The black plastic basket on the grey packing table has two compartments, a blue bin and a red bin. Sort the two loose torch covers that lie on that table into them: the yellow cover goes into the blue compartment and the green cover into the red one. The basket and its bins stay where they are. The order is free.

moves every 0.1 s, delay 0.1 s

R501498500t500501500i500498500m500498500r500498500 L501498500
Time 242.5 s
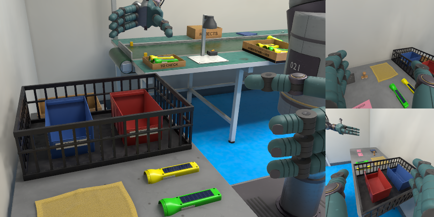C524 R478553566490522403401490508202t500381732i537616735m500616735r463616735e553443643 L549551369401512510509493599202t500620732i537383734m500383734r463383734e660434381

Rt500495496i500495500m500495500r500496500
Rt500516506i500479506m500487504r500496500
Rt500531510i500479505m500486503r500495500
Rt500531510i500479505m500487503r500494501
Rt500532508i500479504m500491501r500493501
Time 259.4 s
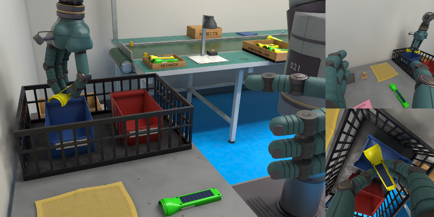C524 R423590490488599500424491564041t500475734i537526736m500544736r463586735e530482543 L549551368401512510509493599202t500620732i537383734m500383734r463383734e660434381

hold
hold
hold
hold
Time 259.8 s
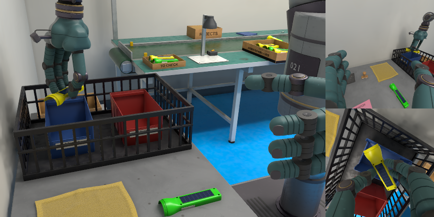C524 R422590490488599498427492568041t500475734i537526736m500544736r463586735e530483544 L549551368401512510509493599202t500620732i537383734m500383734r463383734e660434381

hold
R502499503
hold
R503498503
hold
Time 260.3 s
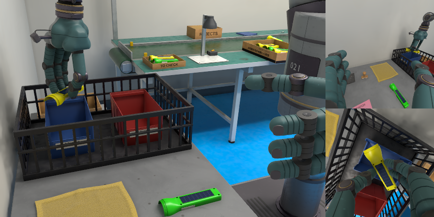C524 R421590490488599498427492568041t500475734i537526736m500544736r463586735e530483544 L549551368401512510509493599202t500620732i537383734m500383734r463383734e660434381

hold
hold
R503500501 L501500501
R503504501e503513491 L501504502e498509499
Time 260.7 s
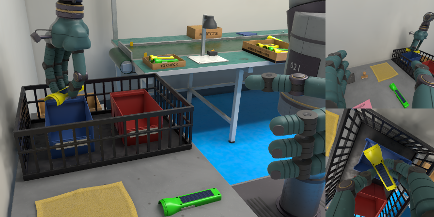C524 R421590490488599498427492568041t500475734i537526736m500544736r463586735e530482545 L549552368401512510509493599202t500620732i537383734m500383734r463383734e660434381

R502510502e503519491 L501509502e498514499
R502516502e502526493 L500515501e498520499
R502520502e502531494 L500519501e497525498
R502525502e502534493 L501525502e497530497
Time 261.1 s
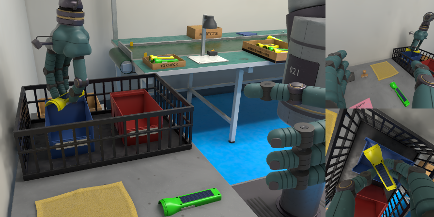C524 R422596490488599498427492568041t500475734i537526736m500544736r463586735e530487544 L549558368401512510509493599202t500620732i537383734m500383734r463383734e660438381

R502524502e502533493 L501523501e497529497
R502519502e502530494 L501520501e498525498
R502515502e502526495 L501516501e498521500
R502518503e502529494 L501518502e498523500
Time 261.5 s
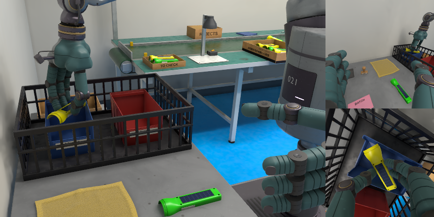C524 R421607490488599498427492568041t500475734i537526736m500544736r463586735e530497543 L549568368401512510509493599202t500620732i537383734m500383734r463383734e660449380

R503520502e502531494 L500519502e498524499
R502519502e502529494 L500518501e498523499
R502517502e502527494 L500517501e498522499
R503516502e502527494 L501516501e498521500
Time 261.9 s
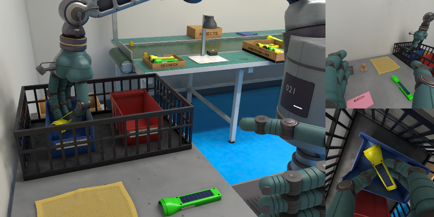C524 R421616490488599498427492568041t500475734i537526736m500544736r463586735e530506543 L549577368401512510509493599202t500620732i537383734m500383734r463383734e660458380

R503518502e502529494 L501518501e498523499
R502518502e502529494 L501518502e498523499
R502518502e502528494 L501518502e498523499
R502518502e502528494 L501518501e498523499
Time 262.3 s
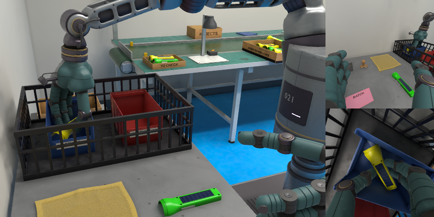C524 R422624490488599498427492568041t500475734i537526736m500544736r463586735e530515543 L549586368401512510509493599202t500620732i537383734m500383734r463383734e660467380

R502518502e502528494 L500517501e498523499
R502516501e502527495 L500516501e498521500
R502512501e501524496 L501512501e499517502
R502506502e501519495 L501506501e499512502
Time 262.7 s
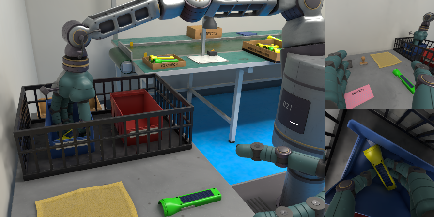C524 R422632490488599498427492568041t500475734i537526736m500544736r463586735e530523543 L549594368401512510509493599202t500620732i537383734m500383734r463383734e660476380

Rt500503496
Rt500503495 L500498502
Rt500502495
Rt500509494
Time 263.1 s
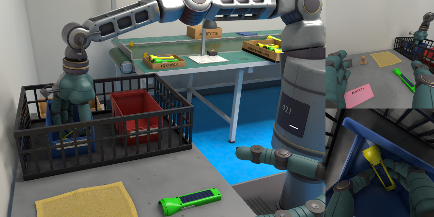C524 R421633490488599498427492568042t500470733i537522735m500540736r463586735e530526543 L549595368401512510509493599202t500620732i537383734m500383734r463383734e660477381

Rt500517492i499493497m499489497
Rt500524492i499493498m499490498
Rt500522492i500507498m500512500
Rt500522493i500507498m500512500
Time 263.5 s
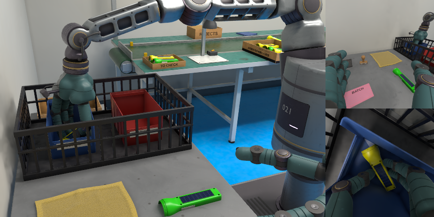C524 R422634490488599498427493568042t500472731i537523735m500541736r463586735e530527543 L549595368401512510509493599202t500620732i537383734m500383734r463383734e660478381

Rt500519494i500507498m500510499
R502499502500500501500t500508499i500507498m500509498
Rt500495504i500507498m500507498
Rt500482507m500503498
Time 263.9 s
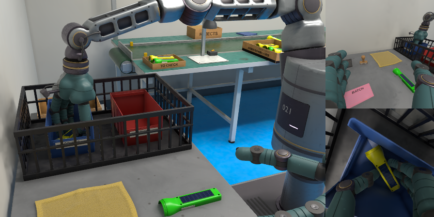C524 R422633490488599498427493568044t500485728i537537735m500557736r463586735e530526543 L549595368401512510509493599202t500620732i537383734m500383734r463383734e660478381

hold
R501499501t500484502i500496502m500494502
Rt500488499m500494502
Rt500495497i500495501
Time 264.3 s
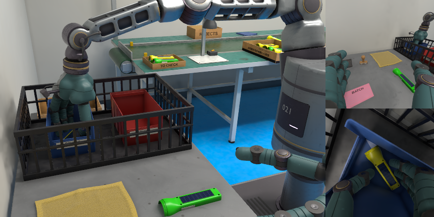C524 R422634490488599498427492568063t500467734i537540734m500558735r463586735e530526544 L549595368401512510509493599202t500620732i537383734m500383734r463383734e660478381

Rt500502496
Rt500511496
Rt500512499
R502498502t500506501
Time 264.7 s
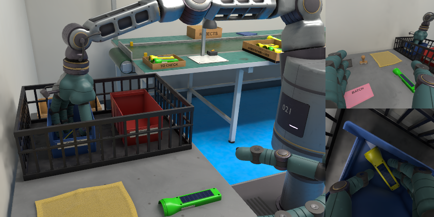C524 R422634490487599498427492568057t500469730i537536735m500555736r463586735e530526544 L549595368401512510509493599202t500620732i537383734m500383734r463383734e660478381

Rt500501502m500501499 Lt500497499i500502499m500502499r500502499
Rt500498502m500502499 Lt500502498i500508502m500508502r500504500
Lt500478508i500521506m500514504r500505501
Lt500469510i500521506m500515504r500507501
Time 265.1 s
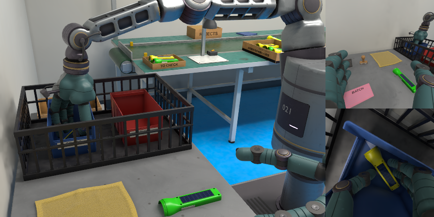C524 R422634490487599498427492568055t500472731i537536735m500556735r463586735e530526544 L549595368401512510509493599202t500618731i537388735m500388735r463386734e660478381

Lt500469510i500521505m500512503r500507501
Lt500468507i500521504m500509501r500506501
Lt500468505i500521503m500507501r500506501
Lt500468503i500518501m500506500r500506500
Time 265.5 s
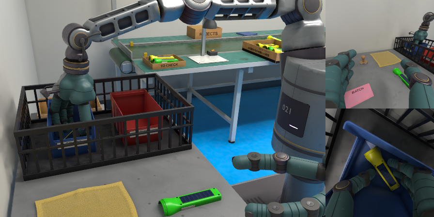C524 R422634490487599498427492568057t500472732i537536735m500556735r463586735e530526544 L549595368401512510509493599151t500582743i537415742m500403739r463394736e660478381

Lt500475501i500512500m500506500r500506500
Lt500482499i500509499m500505499r500506499
Lt500488498i500508499m500506499r500506500
Lt500490497i500507498m500506499r500507499
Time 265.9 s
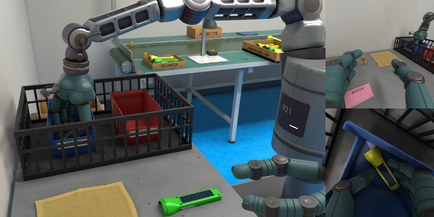C524 R422634490487599498427492568057t500472732i537536735m500556735r463586735e530526544 L549595368401512510509493599117t500555745i537431742m500410739r463401736e660478381

Lt500489496i500507498m500507499r500507499
Lt500488496i500506498m500507499r500507499
Lt500487495i500507498m500507499r500506500
L501497502t500486494i500507498m500507499r500504500
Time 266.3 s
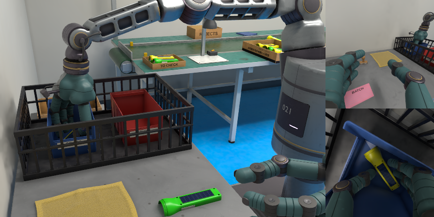C524 R422634490487599498427492568057t500472732i537536735m500556735r463586735e530526544 L549595368401512510509493599093t500540740i537441740m500419737r463411735e660478381

L501496502t500487494i500506498m500506499
L501496502t500489494i500506497m500506498
Li500506497m500506498
Li500505497
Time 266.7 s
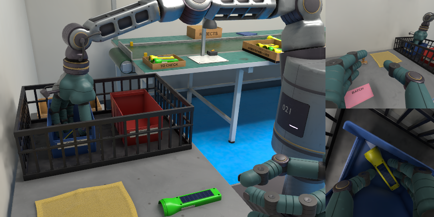C524 R422634490487599498427492568057t500472732i537536735m500556735r463586735e530526544 L549595369401512510509493599072t500527734i537448737m500426736r463414735e660477381

hold
R502497502 L500498503500499499500
R502492502 L499500512503496495500
R502486502 L497501522505492490500
R502477502 L497501526506490487500
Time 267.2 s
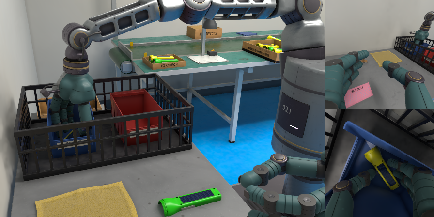C524 R421633490487599498427492568057t500472732i537536735m500556735r463586735e530525544 L549595370401515508506491599065t500523732i537453734m500430734r463414735e660475382

R502468502 L498501526507490486500
R503457502 L498501523507491485500
R503450501 L497501521507491485500
R502445501 L497500520507491485500
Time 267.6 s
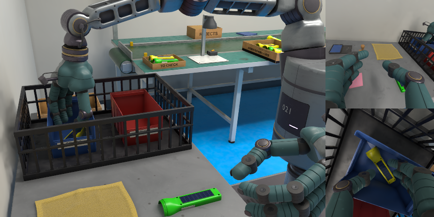C524 R421623490487599498427492568057t500472732i537536735m500556735r463586735e530516547 L548597379405531496490482598065t500523732i537453734m500430734r463414735e658461392

R503445502 L497500520507491485500
R504445504 L496500519506491486500
R505447507501500500500 L496500519506490486500
R507454516 L497500518506491486500
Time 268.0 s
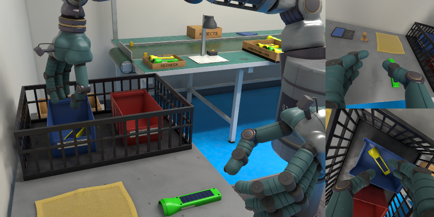C524 R422597491487599498427492568057t500472732i537536735m500556735r463586735e531506547 L547600388417554486469475592065t500523732i537453734m500430734r463414735e655448403

R510461525500500501500 L497499517506492487500
R512471534500500502500 L497499515506492488500
R513481538 L497499515505492488500
R513490538500500500500 L496499514504493489500
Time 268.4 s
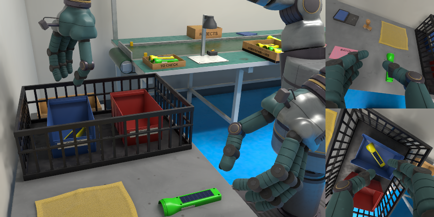C524 R425581500483599499427488568057t500472732i537536735m500556735r463586735e534487561 L546602394431570482452474584065t500523732i537453734m500430734r463414735e651439414

R511494535500500500500 L496500513504493490500
R510495531500500500500 L497500511503494491500
R510496529500500500500 L498500510503495492500
R510496528500500501500 L498501510503495492500
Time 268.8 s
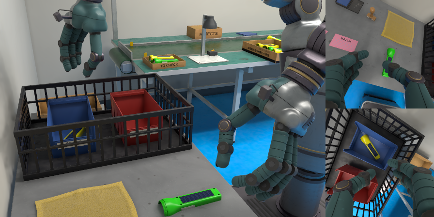C524 R429578514481598500428486568057t500472732i537536735m500556735r463586735e537475578 L545603400444581481440476576065t500523732i537453734m500430734r463414735e644433425

R510496528 L497501509503494492500
R509496527500501500500 L497500510502494493500
R509497527500501500500 L497500510502495493500
R510497528501500501500 L498501511502495492500
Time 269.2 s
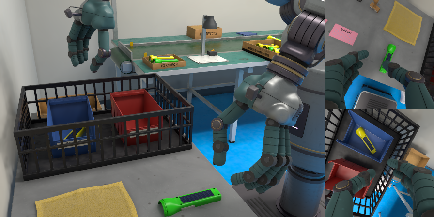C524 R433577526478598499428485568057t500472732i537536735m500556735r463586735e542468589 L544604404455587482431479570065t500523732i537453734m500430734r463414735e635430437

R510496529 L497501512503494492500
R510496530501500501500 L497502513503494492500
R511496533501500501500 L497503515502495492500
R514495540501500502500 L497505520501496494500
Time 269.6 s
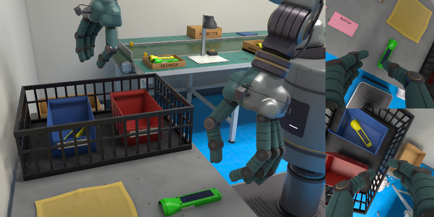C524 R436577539476597500429482568057t500472732i537536735m500556735r463586735e548462599 L543605410466593485424483562065t500523732i537453734m500430734r463414735e624429452

R516494548500501502500 L497505522500497496500
R518494551500501502500 L499503514
R517494551501500502500
R517494549501500502500
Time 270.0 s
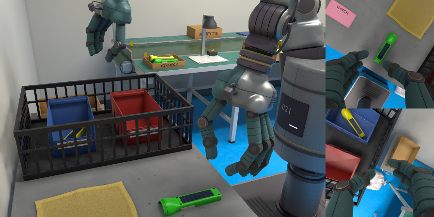C524 R442575558471596501430478568057t500472732i537536735m500556735r463586735e558453612 L542608418474595485420487558065t500523732i537453734m500430734r463414735e615431465

R517494549501500502500
R517495550501500501500
R516495548501501501500
R514495540
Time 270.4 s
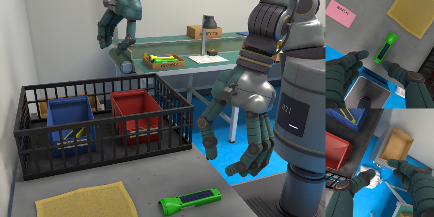C524 R449574580467594501431474567057t500472732i537536735m500556735r463586735e571445622 L542608418474595485420487559065t500523732i537453734m500430734r463414735e615431465

R511496528
R505497514501500500500
hold
hold
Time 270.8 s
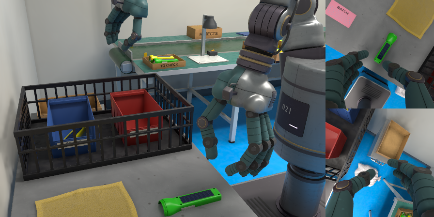C524 R453573593465594501431473568057t500472732i537536735m500556735r463586735e578442627 L542608418473595485420487559065t500523732i537453734m500430734r463414735e615431465

hold
hold
hold
R502497498 L502499499
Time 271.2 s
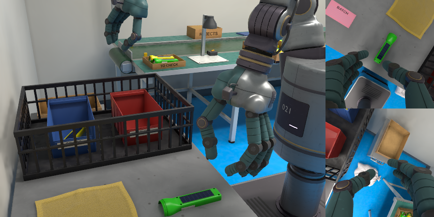C524 R453573593466594502431473568057t500472732i537536735m500556735r463586735e578442627 L542608418473595485420487559065t500523732i537453734m500430734r463414735e615431465

R501497496 L502499498
hold
hold
hold
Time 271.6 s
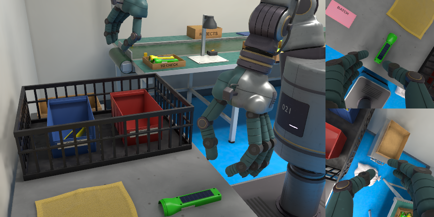C524 R453573593466594503431473568057t500472732i537536735m500556735r463586735e578442626 L542608417473595485420487559065t500523732i537453734m500430734r463414735e615431465

L491507499502500497500e481512501
L479516499504500493500e463525506
L470522498505500488500e449537511
L468524498506500486500e446545511
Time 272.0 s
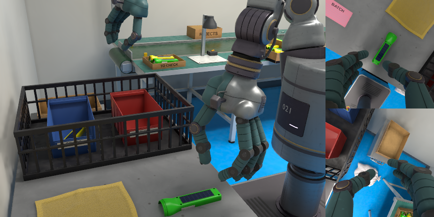C524 R453572593465594502432473568057t500472732i537536735m500556735r463586735e578442626 L536613418481597489419491558065t500523732i537453734m500430734r463414735e608436466

L470526499506500487500e449550505
L474529499505500489500
R502497499 L481533499503500494500
L489535500
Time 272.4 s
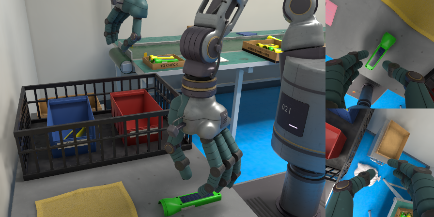C524 R453573593465594503432473568057t500472732i537536735m500556735r463586735e578441626 L523625417502600497418503557065t500523732i537453734m500430734r463414735e586456469

L497530499
L500520499
L502511500
L502507500
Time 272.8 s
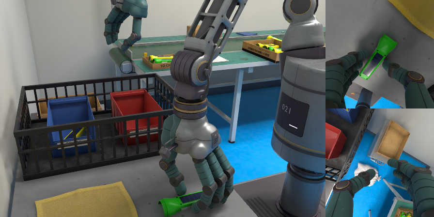C524 R453573593465594502431473568057t500472732i537536735m500556735r463586735e578441626 L521637417502600497418503557064t500523731i537453734m500430734r463414735e579467467

Lt500502501
R501498499 L503505499t500504502
Lt500506504
Lt500508505
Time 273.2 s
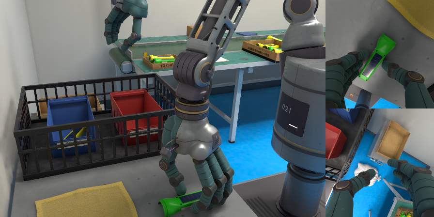C524 R453573593466594502431473568057t500472732i537536735m500556735r463586735e578442626 L521637418500600498418501557062t500521730i537453734m500430734r463414735e579467466

Lt500510506i500510501m500514500
Lt500512506i500508502m500512501
Lt500513505i500508502m500512501
Lt500513504i500510500m500511501
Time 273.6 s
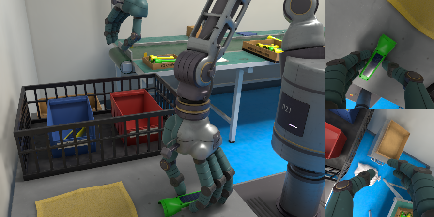C524 R453572593466594502431473568057t500472732i537536735m500556735r463586735e577442626 L521637417500600498418501557053t500522733i537460736m500441735r463414735e579467465

Lt500513502i500512499m500511500
Lt500513501i500512498m500512500
Lt500511500i500512498m500512500
Lt500509500i500512498m500512499
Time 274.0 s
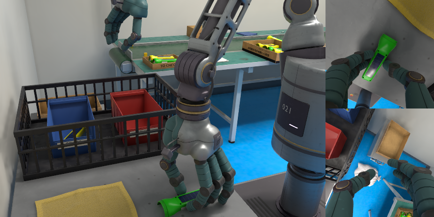C524 R453572592466594502431473568057t500472732i537536735m500556735r463586735e577442626 L522637417500600498418501557046t500525731i537471735m500451736r463414735e580467465

Lt500504501i500512497m500512499
Lt500498502i500513497m500512499
Lt500491503i500513496m500512499
Lt500492503
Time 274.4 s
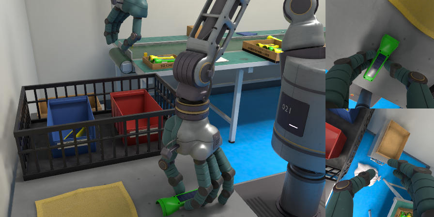C524 R453573593466594502431473568057t500472732i537536735m500556735r463586735e577442626 L522637417501600498418502557044t500528731i537477735m500456736r463414735e579467466

Lt500492503
hold
L502504501
L502500500499500499500
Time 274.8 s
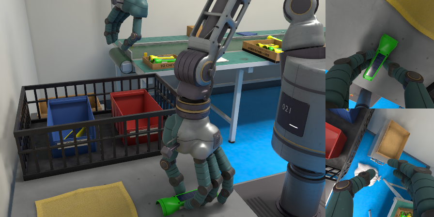C524 R453572593466594502431473568057t500472732i537536735m500556735r463586735e577442626 L521636417500600498418501557043t500526735i537475736m500454737r463414735e580467465

L502492500
L502480500m500512498
L502463500499500501500t500489497i500510496m500509499
L502450500498500503500i500508497
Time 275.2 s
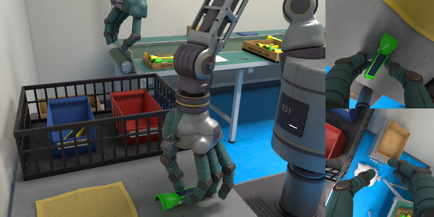C524 R453573592466594502431473568057t500472732i537536735m500556735r463586735e578442626 L521633417500600498418502558043t500530738i537479735m500458736r463414735e581464467

L502445500497500505500m500509499
L502446501497500506500
L502446500497500508500
L502446501497500508500
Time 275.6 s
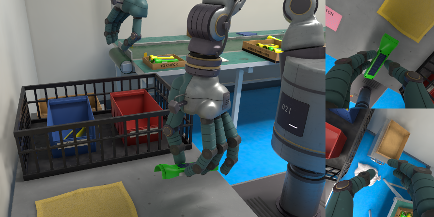C524 R453573593466594502431473568057t500472732i537536735m500556735r463586735e578442626 L521608418490599493418496558043t500530738i537479735m500458737r463414735e593447472

L500447507497500508500
L496450514497500507500
L494458518497500505500
L493469518498500504500
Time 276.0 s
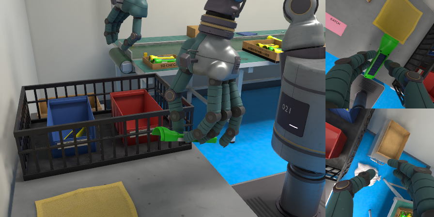C524 R453572593466594502431473568057t500472732i537536735m500556735r463586735e578442626 L520586422477597489420488558043t500530738i537479735m500458737r463414735e610432477

L496484511
hold
L501499499
hold
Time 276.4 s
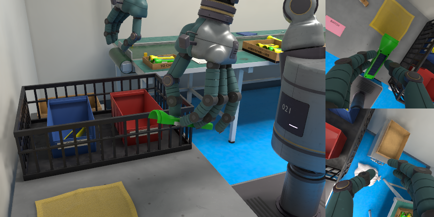C524 R453573593466594502431473568057t500472732i537536735m500556735r463586735e577442626 L518581425475596487420487558043t500530738i537479735m500458737r463414735e615428482

R502498500 L501498502
L496498513499503500500
L490498526498507499500
L485498539497511498500
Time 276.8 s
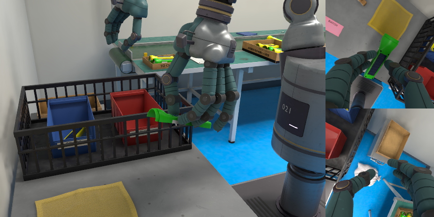C524 R453573593466594503431473568057t500472732i537536735m500556735r463586735e578442626 L517581429475596488422487561043t500530738i537479735m500458737r463414735e615428483

R501498500 L483498545496513498500
L482498546495515498500
L483498545495517498500
L484498543496517498500
